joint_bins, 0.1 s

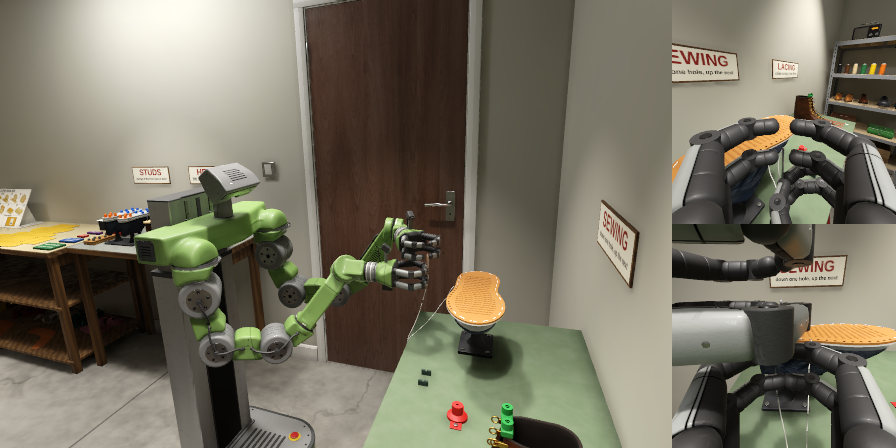R joints -36 9 60 70 -21 -66 132, 676 70 1001, 100 8 0, 8 -100 0, 0, tips 18 -7 130, 18 5 131, -18 7 130, -18 -5 130. L joints 9 24 58 63 91 -88 85, 675 66 1076, 61 -79 0, -79 -61 0, 9, tips 18 13 131, 18 -13 131, -18 -13 130, -18 13 130. Torso joints 402. Base. Camera 890 -1037 1444, -40 89 -24, 92 40 -5

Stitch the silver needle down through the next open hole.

128 128 128 128 128 128 128 1 128 128 128 128 128 128 128 128 128 128 128 128 128 128 128 128 128 128 128 2 128 127 128 128 129 128 128 129 128 128 127 128 128 128 128 128
